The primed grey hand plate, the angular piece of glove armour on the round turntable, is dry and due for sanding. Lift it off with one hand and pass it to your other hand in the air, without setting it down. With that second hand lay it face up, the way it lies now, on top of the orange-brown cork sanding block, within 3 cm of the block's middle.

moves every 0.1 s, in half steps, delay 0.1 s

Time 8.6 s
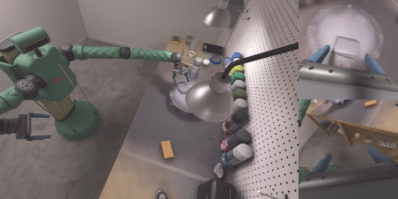C552 R379678344569563535537509408110e225694317 L582716461532574441412500452110e456708550

L507534492
L499516498500500500500
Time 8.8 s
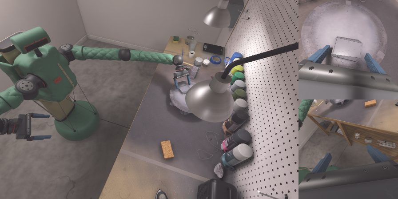C552 R379679344569563535537510408110e225694317 L584721459530574440410500456110e456708545

L495502504
L498502504500500500460
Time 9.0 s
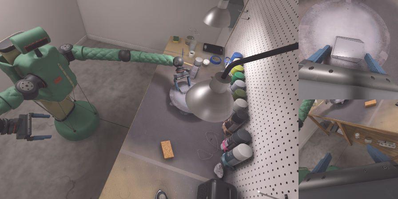C552 R379679344569563535538509408110e226694317 L585723458529574440410500456110e456709544

L498502504500500500460
L497502502500500500460
